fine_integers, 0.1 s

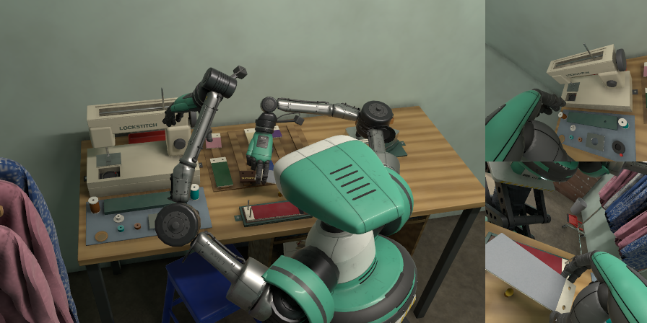R 468 -201 878, 2 4 -100, -49 87 2, 50, tips 15 14 124, 24 79 125, 7 79 125, -10 42 56, -22 42 51. L 549 26 1156, 0 0 -100, -100 0 0, 96, tips 15 12 123, 21 -106 124, 4 -106 125, -13 -107 122, -28 -104 102. Base. Camera -183 771 1986, 45 -59 -67, -78 -63 4
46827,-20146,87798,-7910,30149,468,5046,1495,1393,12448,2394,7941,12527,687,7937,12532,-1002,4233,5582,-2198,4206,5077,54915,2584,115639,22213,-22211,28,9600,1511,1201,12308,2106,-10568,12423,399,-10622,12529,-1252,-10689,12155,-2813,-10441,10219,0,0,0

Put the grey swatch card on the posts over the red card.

45766,-17248,87676,-9435,29745,489,3592,1698,3706,12050,2272,6624,12337,602,6719,12200,-1014,4254,5569,-2161,4207,5064,54923,2595,115589,22210,-22207,27,9600,1511,1201,12308,2106,-10568,12423,399,-10622,12529,-1252,-10689,12155,-2813,-10441,10219,0,-3,2
